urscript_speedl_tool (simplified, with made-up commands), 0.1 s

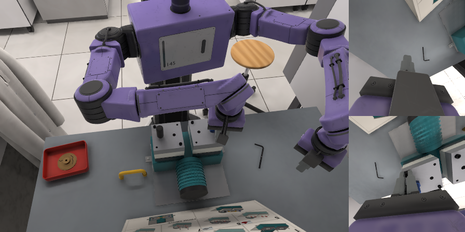R 137 638 376, 0 100 0, -100 0 9, 8. L 352 625 275, 0 100 -1, -72 0 70, 0. Base. Camera 807, -1 81 58, 100 1 0

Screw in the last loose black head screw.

right: speedl(in_tool([0.000, 0.000, 0.000, 0.02, -0.03, 2.24]), a=5)
right: rq_move(255)
left: speedl(in_tool([0.000, 0.000, 0.000, 0.00, 0.00, 0.00]), a=5)
left: rq_move(255)
set_base([0.000, 0.000, 0.00])
